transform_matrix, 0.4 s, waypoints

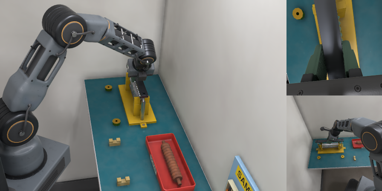R 543 -206 135, 41 27 -87, 54 -84 0, 28. Camera -534 -579 898, 76 24 -60, 35 -94 6
matrix: 0.731 0.543 0.413 0.543 0.472 -0.840 0.268 -0.206 0.493 -0.001 -0.870 0.135; gripper: 0.028

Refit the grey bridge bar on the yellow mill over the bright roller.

matrix: 0.725 0.546 0.420 0.543 0.475 -0.838 0.268 -0.205 0.498 0.006 -0.867 0.132; gripper: 0.016
